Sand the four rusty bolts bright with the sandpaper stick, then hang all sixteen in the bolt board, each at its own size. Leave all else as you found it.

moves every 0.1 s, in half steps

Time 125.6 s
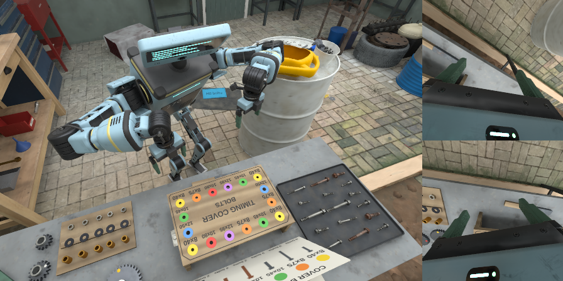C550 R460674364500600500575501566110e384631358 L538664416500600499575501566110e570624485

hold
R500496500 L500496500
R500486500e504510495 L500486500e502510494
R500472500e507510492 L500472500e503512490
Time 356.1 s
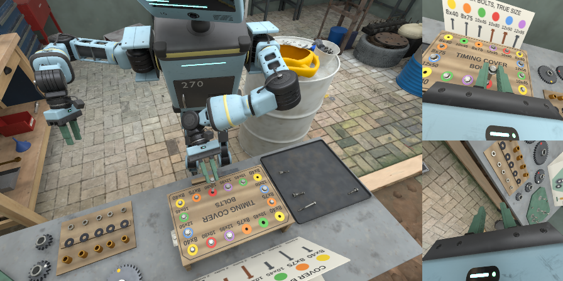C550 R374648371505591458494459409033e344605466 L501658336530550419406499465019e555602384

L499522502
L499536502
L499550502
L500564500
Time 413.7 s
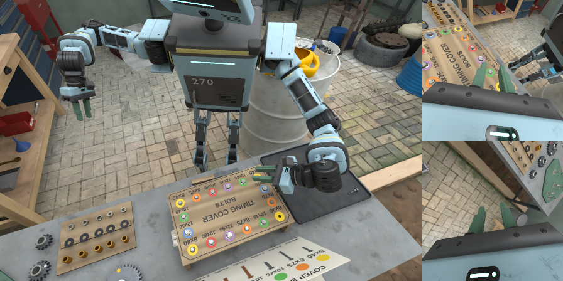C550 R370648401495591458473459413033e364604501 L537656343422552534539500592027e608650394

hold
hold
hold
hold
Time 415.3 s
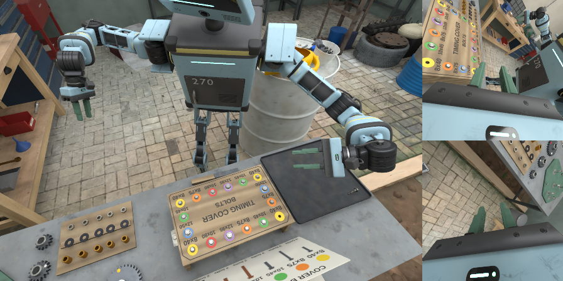C550 R371648401495591458473459413033e364604501 L564638345409536519497447585032e628641407

L567490507537470500500
L567494505537470500500
L567496505537470500500
L567500507537470500500
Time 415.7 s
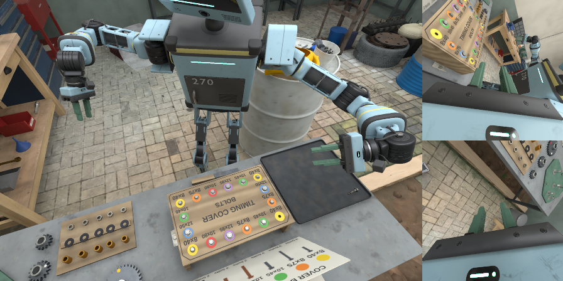C550 R371648401495591458473459413033e364604501 L581636346405532506478423560032e636636417

L567504507537470500500
L567504505537470500500
L567508505537470500500
L569512506538470499500
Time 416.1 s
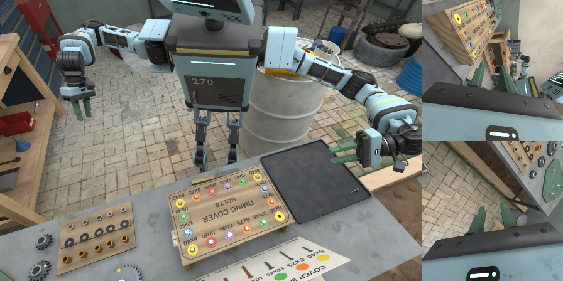C550 R371648401495591458473459413033e364604501 L596637348405531493468410530032e643629428

L569514507538470499500
L567514507537470500500
L567518507537470500500
L567522507538470499500
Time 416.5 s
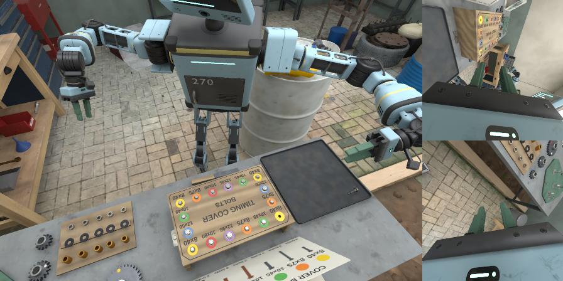C550 R371648401495591458473459413033e364604500 L610641349408535481465406495032e647618435

L567524507538470499500
L565528506537470500500
L564532508537470500500
L562534508536470498500
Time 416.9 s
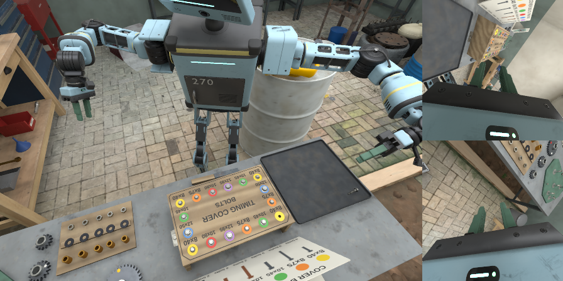C550 R371648401495591458473459413033e364604500 L623646351413540472470411466032e648609438

L561538505536470498500
L558542507537470500500
L556546508537470500500
L552548507538470499500
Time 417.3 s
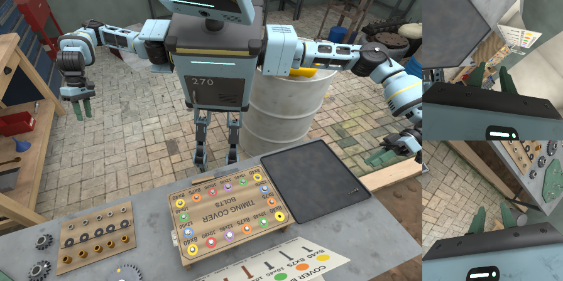C550 R371648401495591458473459413033e364604500 L637656352421550465483427434032e648608438

L548554506538470499500
L546556505537470500500
L543560504537470500500
L536562504538470499500
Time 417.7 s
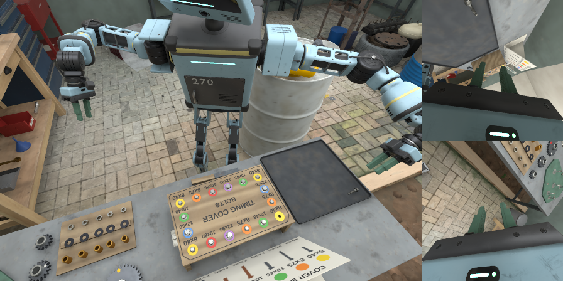C550 R371648401495591458473459413033e364604500 L646667353428559464498446416032e648615437

L529564502538470499500
L524568503538470499500
L518570501537470500500
L514570502535470500500
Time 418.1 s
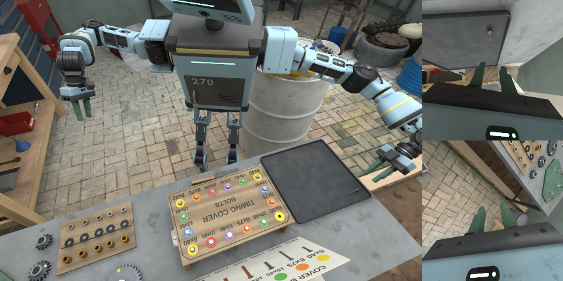C550 R371648401495591458473459413033e364604500 L652684354436570467522476406032e646625435

L508568500536470498500
L504560501536472498500
L500546500529478500500
L500530500519484499500
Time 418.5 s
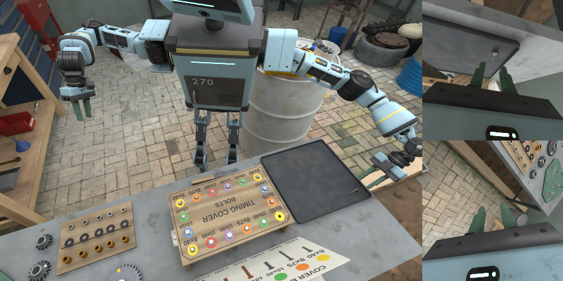C550 R371648401495591458473459413033e364604500 L652696354442577473539498408032e643631430

L500514500509492498500
hold
L500500500
L500500500500500500500
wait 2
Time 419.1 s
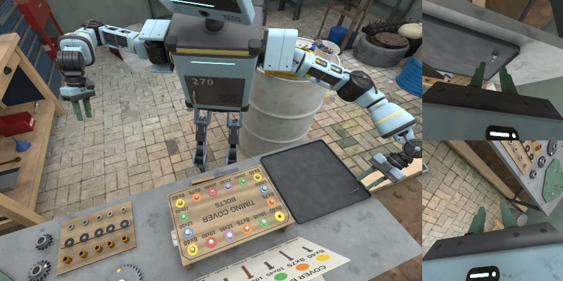C550 R371648401495591458473459413033e364604500 L652697354443578474541500409032e643632430

L499514498
L493528496
L490536493
L492534493
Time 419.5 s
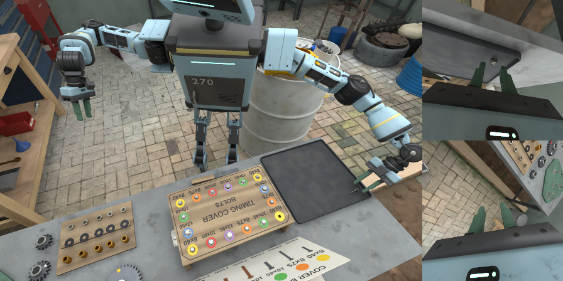C550 R371648401495591458473459413033e364604500 L651703353443578474541500409032e641635428

L491528495502500501500
L495520496
L496512499
L498506499
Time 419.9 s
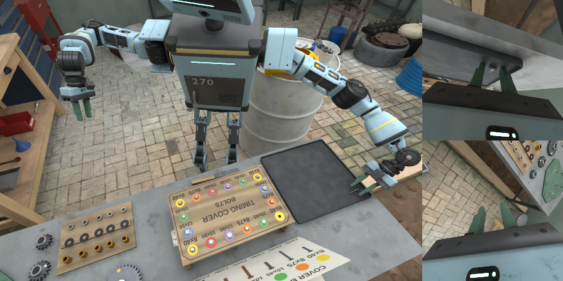C550 R371648401495591458473459413033e364604500 L650706352442578474541501409032e639638426

hold
hold
L500500500500500500468
hold
hold
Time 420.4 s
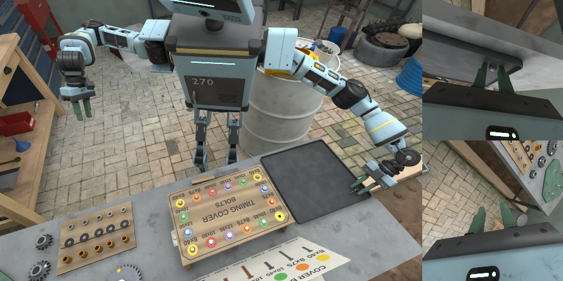C550 R371648401495591458473459413033e364604500 L650707352442578474541501409017e639638426

hold
hold
hold
L502492494
L502480486499502498500
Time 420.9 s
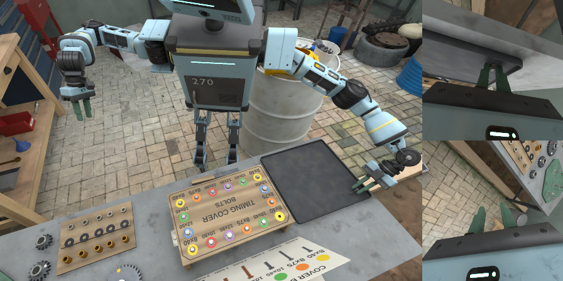C550 R371648401495591458473459413033e364604500 L650706352442578474541501409015e639638425

L500462473498504493500
L496448463498508487500
L485440460495516480500
L474442461493520475500
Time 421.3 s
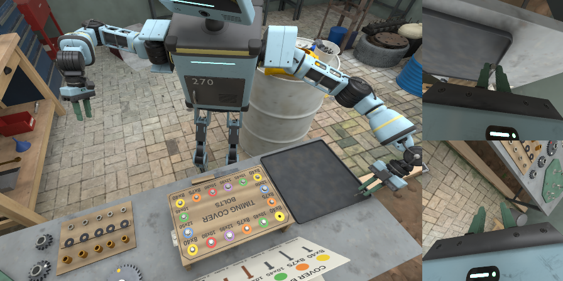C550 R371647401495591458473459413033e364604500 L649696345448582476535495406015e640633424

L463448462491522472500
L454450464491522472500
L447456466491522472500
L444460469491522472500
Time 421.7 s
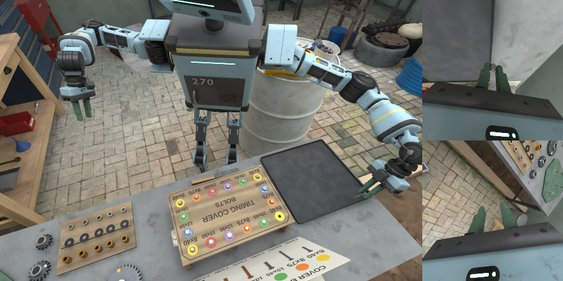C550 R371648401495591458473459413033e364604500 L639685337463591478516483403015e642628424

L439464472491520472500
L437466473491520472500
L434470475491522472500
L434472475491522472500
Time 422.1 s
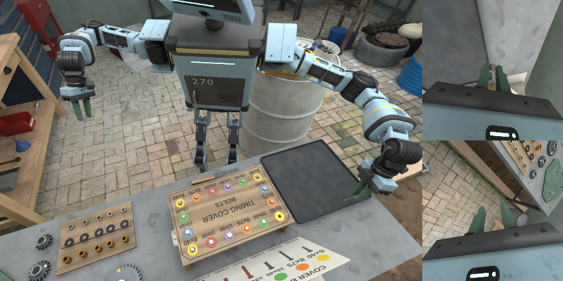C550 R371648401495591458473459413033e364604500 L626677331480595477497476403015e641627421

L432474476494522471500
L429474477494522471500
L429478479491522472500
L429478479491522472500
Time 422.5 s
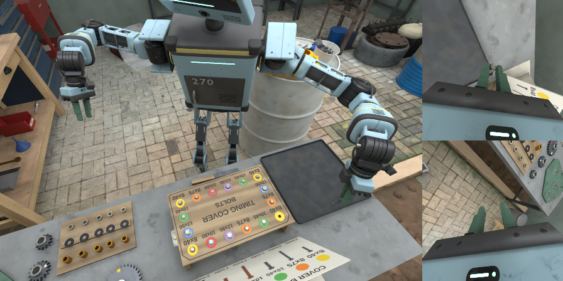C550 R371648401495591458473459413033e364604500 L611672326497596473475473407015e637629414

L428480481492522471500
L426482481492522471500
L426484481491522472500
L428486481491520472500
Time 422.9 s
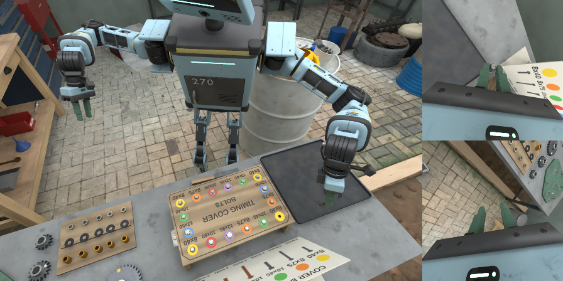C550 R371648401495591458473459413033e364604500 L595668322513593466455475414015e629632404

L426486483494520471500
L423488484494522471500
L423490484491522472500e451500454
L423494484491522472500
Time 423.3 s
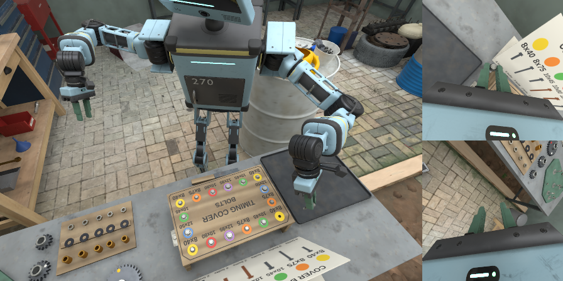C550 R371648401495591458473459413033e364604500 L578665318527587458438483424015e619633394

L423496484492522471500
L425500486492522471500e448484458
L432506489491522472500e455466462
L445512490493520475500e461466468
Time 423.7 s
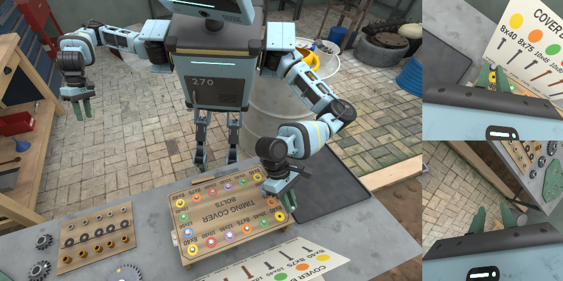C550 R371647401495591458473459413033e364604500 L562665315537577448423494436015e607630385

L467516492495514482500e473478480
L485516496497508489500e486490490
L494508498499504496500e497494497
hold
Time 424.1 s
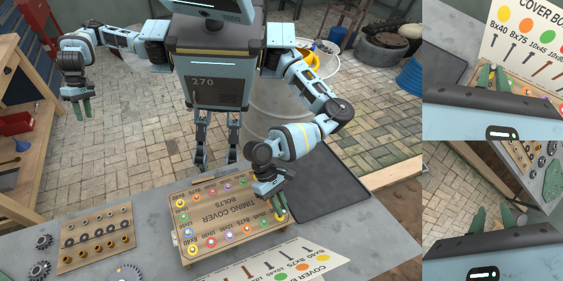C550 R371648401495591458473459413033e364604500 L558668314541571443419500442015e603627382

hold
hold
hold
L503502505499500502500
L502504509498500501500
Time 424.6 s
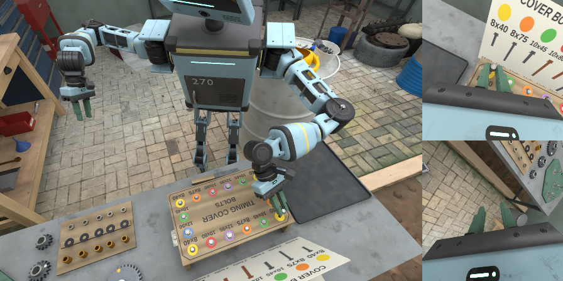C550 R371648401495591458473459413033e364604500 L558668315540572443418499442015e604627382

L502510507
L501514502
L500516500
L500518500
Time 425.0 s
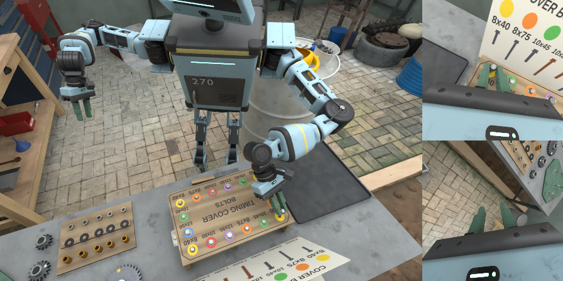C550 R371648401495591458473459413033e364604500 L558671315540571442419499442015e604628382

L500524500
L500530500
L500528500
L499520502
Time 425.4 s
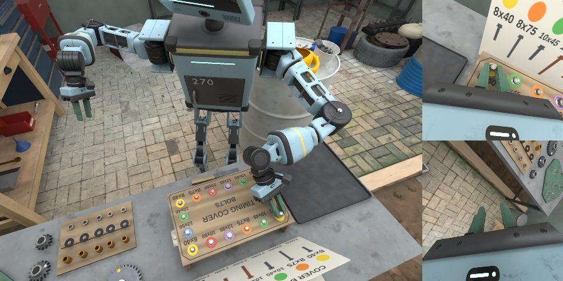C550 R371648401495591458473459413033e364604500 L558677315540571443419499442015e604631383

L499510502
hold
hold
L500500500
L500500500500500500512
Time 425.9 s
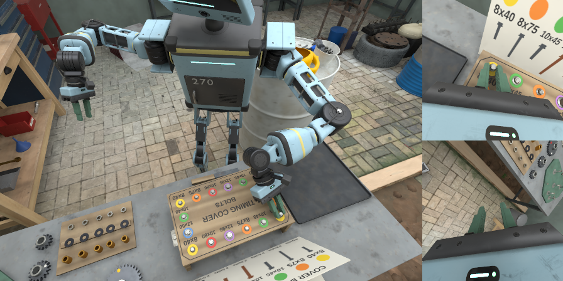C550 R371648401495591458473459413033e364604500 L558678315540571442419499442015e604632383

hold
hold
hold
L500498500
L501486502
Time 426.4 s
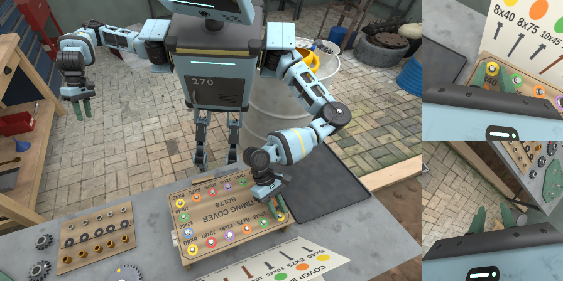C550 R371648401495591458473459413033e364604500 L558678316540571442419499442027e604632383

L507468506
L527450514501502502500
L552440523503502503500
L575448530506506502500
